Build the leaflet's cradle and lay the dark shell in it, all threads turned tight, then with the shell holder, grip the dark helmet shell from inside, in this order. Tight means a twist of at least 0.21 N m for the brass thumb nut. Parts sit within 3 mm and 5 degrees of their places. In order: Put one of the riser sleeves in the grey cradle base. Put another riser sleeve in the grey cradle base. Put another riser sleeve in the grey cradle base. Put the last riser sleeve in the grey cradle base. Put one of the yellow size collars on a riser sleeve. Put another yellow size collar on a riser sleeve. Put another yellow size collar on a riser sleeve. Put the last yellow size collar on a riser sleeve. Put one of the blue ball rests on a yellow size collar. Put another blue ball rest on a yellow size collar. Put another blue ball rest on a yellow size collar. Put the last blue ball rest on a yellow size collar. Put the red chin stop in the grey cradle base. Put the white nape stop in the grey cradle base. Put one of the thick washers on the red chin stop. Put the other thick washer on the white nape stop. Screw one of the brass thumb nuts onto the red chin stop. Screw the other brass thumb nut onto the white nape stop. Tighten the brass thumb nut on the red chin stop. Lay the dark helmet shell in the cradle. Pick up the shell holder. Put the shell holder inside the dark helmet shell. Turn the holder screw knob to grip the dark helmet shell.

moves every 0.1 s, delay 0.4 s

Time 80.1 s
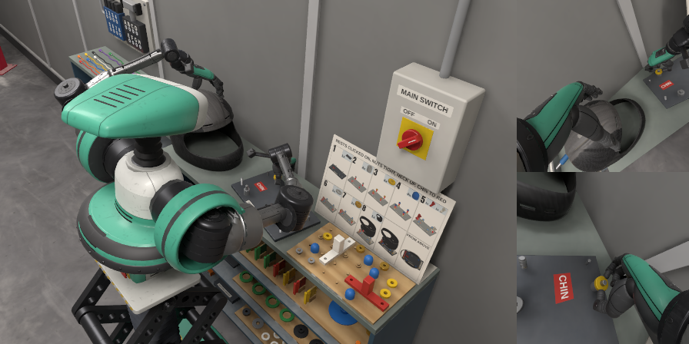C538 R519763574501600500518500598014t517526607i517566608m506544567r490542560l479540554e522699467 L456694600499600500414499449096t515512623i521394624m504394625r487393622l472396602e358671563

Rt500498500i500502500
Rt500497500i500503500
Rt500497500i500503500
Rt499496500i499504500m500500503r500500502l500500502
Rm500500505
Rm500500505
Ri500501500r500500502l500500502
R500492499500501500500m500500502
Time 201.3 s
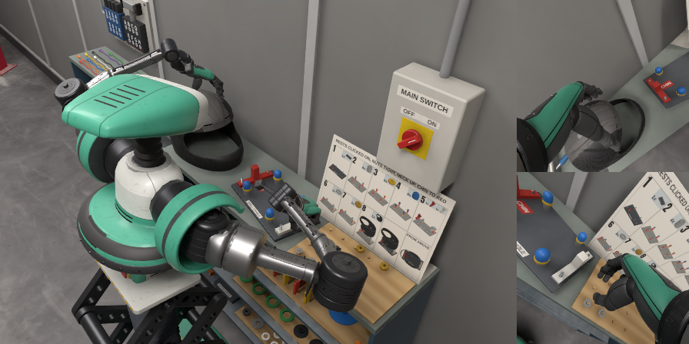C538 R532748494502600501563498578029t515524624i524569625m507569625r490540566l478539560e540685393 L456694600499600500414499449096t515512623i521394624m504394625r487393622l472396602e358671563

R500509499e500498500
hold
hold
hold
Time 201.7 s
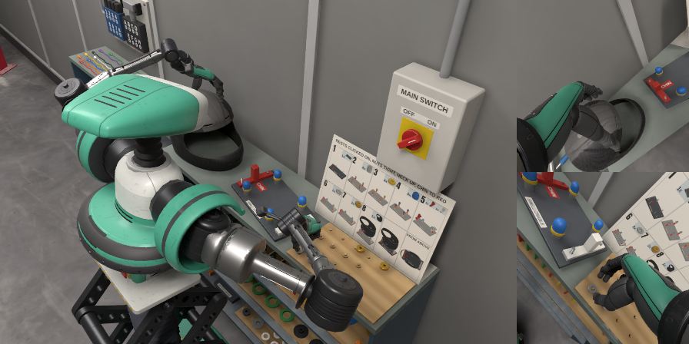C538 R532759490502600502546497589029t515524624i524569625m507569625r490540566l479539560e538686387 L456694600499600500414499449096t515512623i521394624m504394625r487393622l472396602e358671563

hold
hold
hold
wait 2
R500506501
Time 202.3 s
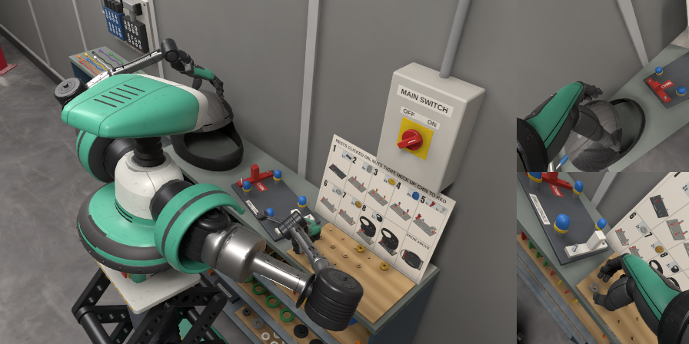C538 R532760490502600502546497589029t515524624i524569625m507569625r490540566l479539560e538685387 L456694600499600500414499449096t515512623i521394624m504394625r487393622l472396602e358671563

R500511502
R500512501
R501510500
R500509500
R499507500
R500504500
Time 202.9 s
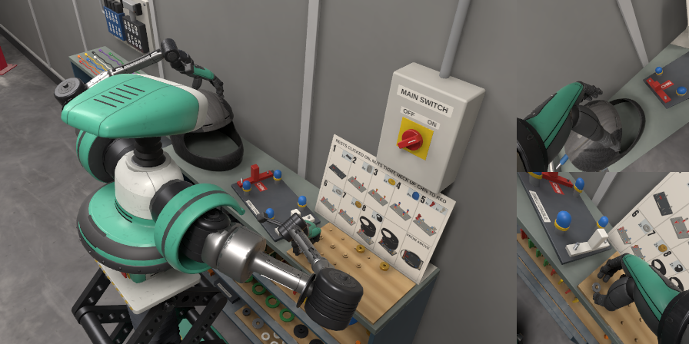C538 R532763490501600502546497589029t515524624i524569625m507569625r490540566l479539560e538687388 L456694600499600500414499449096t515512623i521394624m504394625r487393622l472396602e358671563

hold
Rt501500500
hold
Rt501503500i500498500m500497500
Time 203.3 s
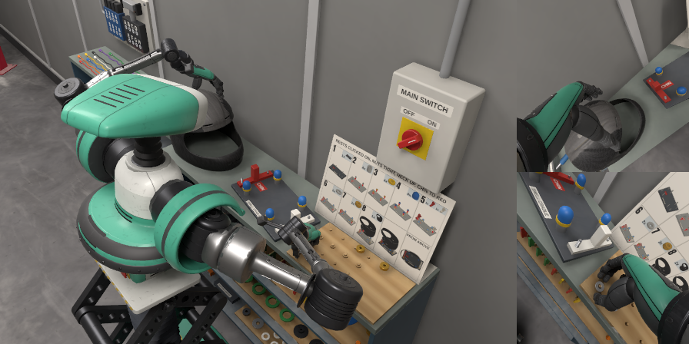C538 R532765490501600502546497589029t514524624i524569625m507569625r490540566l479539560e538688389 L456694600499600500414499449096t515512623i521394624m504394625r487393622l472396602e358671563

Rt501504500i500496500m500495500
Ri500496500m500495500
Rt501505500i500496500m500494500
Ri500496500
Rt501505500i500496500
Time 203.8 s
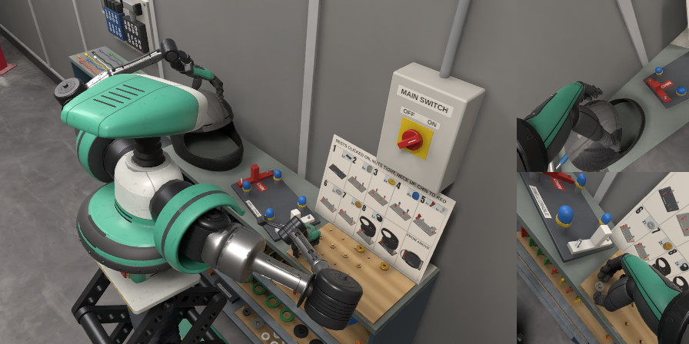C538 R532765490501600502546498589027t514525624i524567625m507566626r490540566l479539560e538688389 L456694600499600500414499449096t515512623i521394624m504394625r487393622l472396602e358671563

Rt501506500i500497500
Rt501507500i500498500
Rt501504499i499500500
Rt502509498i500497499m500498499r500500499l500501499
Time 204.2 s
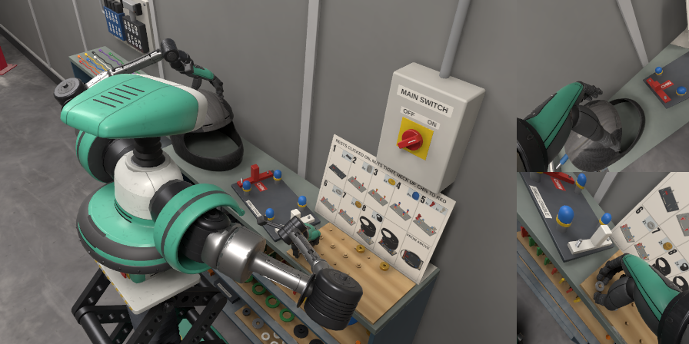C538 R532765490501600502546498589021t514526625i524562625m507561626r490540566l479539560e538688389 L456694600499600500414499449096t515512623i521394624m504394625r487393622l472396602e358671563

R502503500t502511497i500496499m500496498r500500497l501500497
R501499500i500496499m499495498l501500497
R501493500r500500497l501500497
R501484500i499496499r500500497l500500497
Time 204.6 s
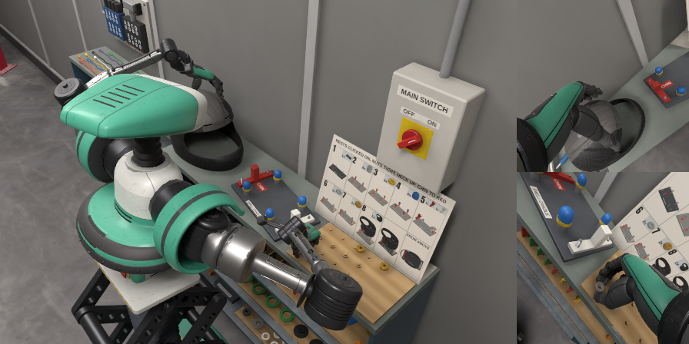C538 R532765490501600502546498589019t514527625i523561625m507560625r490540566l479539560e538688389 L456694600499600500414499449096t515512623i521394624m504394625r487393622l472396602e358671563

R499476501t500507499r500500497
R496469506500499499500r500500497l500500498
R493464513500498500500l500501498
R487467527500498500500
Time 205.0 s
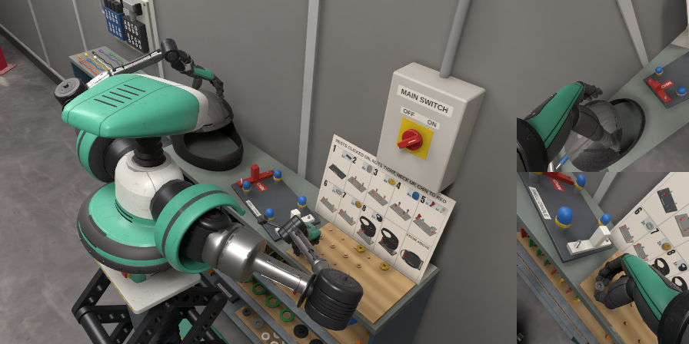C538 R532762490501600502546497589014t515530624i524560625m506558625r490540562l479539556e538687388 L456694600499600500414499449096t515512623i521394624m504394625r487393622l472396602e358671563

R481474539500498500500r500501499e516500542
R476485547500497500500e517502554
R474494550500497500500m501497499r500501499l500501499e513506559
R473499551500497500500e507509561
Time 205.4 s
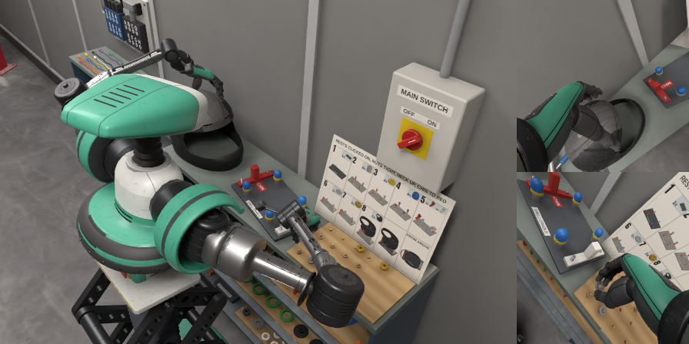C538 R528748498502600503544497590013t515530624i524560625m506558625r490540559l479540553e540684391 L456694600499600500414499449096t515512623i521394624m504394625r487393622l472396602e358671563

R473499550e502509558
R473499549501498500500t499506498m500497499r499501499e496507558
R472500549501497500500e492507556
R471500549501497500500t500505498i499497499r500501500e488506554
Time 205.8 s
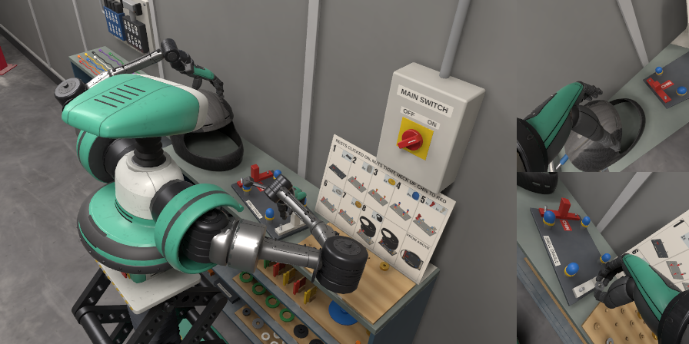C538 R519746516502600502541497591013t515530624i524560625m506558625r491541558l479541553e545687415 L456694600499600500414499449096t515512623i521394624m504394625r487393622l472396602e358671563

R471500549501497500500t501506499e483505553
R471499549t501507499i499496499e479504551
R471500548501498500500e476503548
R470501547501497500500t501507498
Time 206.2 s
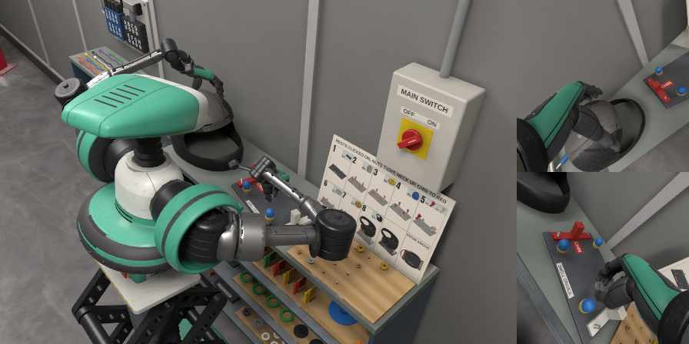C538 R508746536501600502537497593014t514530624i524560625m507558625r490542558l478541552e542689439 L456694600499600500414499449096t515512623i521394624m504394625r487393622l472396602e358671563

R470503546501497499500
R473509542501497499500t501505499i500498499m500498500
R478515535i499497499l500500501
R487520522501499500500t501506499m500497499
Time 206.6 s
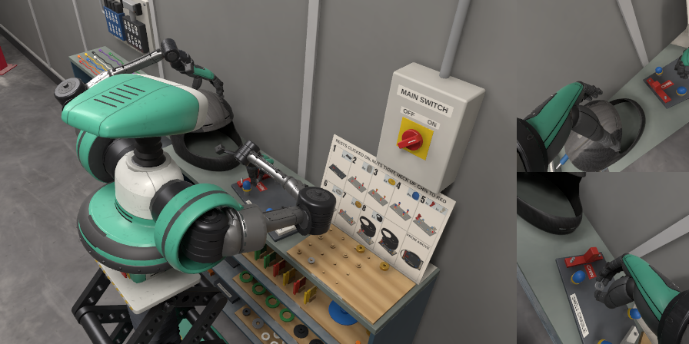C538 R495746556501600502534498594013t514530624i524559625m507558625r490542558l478541552e532690459 L456694600499600500414499449096t515512623i521394624m504394625r487393622l472396602e358671563

R494520511501499500500e486518506
R499514503t500505499e493515499
Rt500503499i500498499m499499499r500500501e498507498
R501500500l501499501
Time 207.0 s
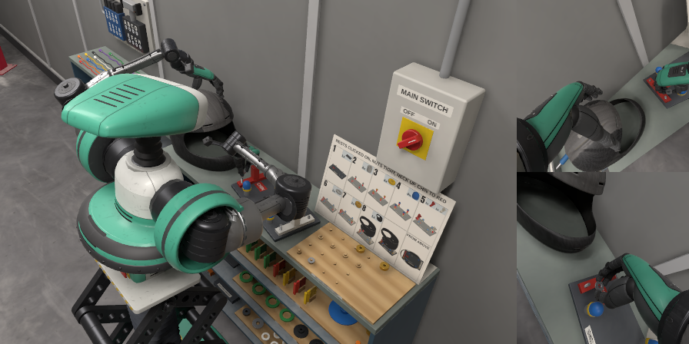C538 R485751571502600502531498595014t514530624i523560625m507559626r490542558l478541553e520694472 L456694600499600500414499449096t515512623i521394624m504394625r487393622l472396602e358671563

Rm500499500r500500502
hold
Rt500504499i500497500
Rt500505499m500498499
